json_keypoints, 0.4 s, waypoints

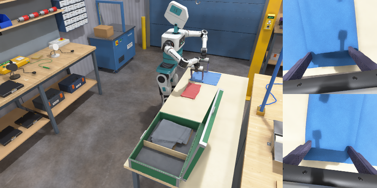R 387 -81 25, 7 18 -98, 100 0 7, 117. L 396 119 26, 7 -17 -98, -100 0 -7, 117. Base. Camera 842 -2290 1319, -40 72 -57, 89 46 -4
{"right": {"points": [379.4, -102.1, 142.8, 319.0, -80.8, 20.4, 455.4, -81.0, 29.4]}, "left": {"points": [387.7, 140.0, 143.4, 327.7, 119.2, 20.7, 464.5, 119.1, 30.4]}, "base": [0.0, 0.0, 0.000]}

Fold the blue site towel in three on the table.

{"right": {"points": [382.8, -101.9, 148.1, 323.1, -80.5, 25.4, 459.4, -80.7, 35.2]}, "left": {"points": [389.7, 140.0, 148.2, 329.8, 119.6, 25.3, 466.6, 118.9, 35.3]}}
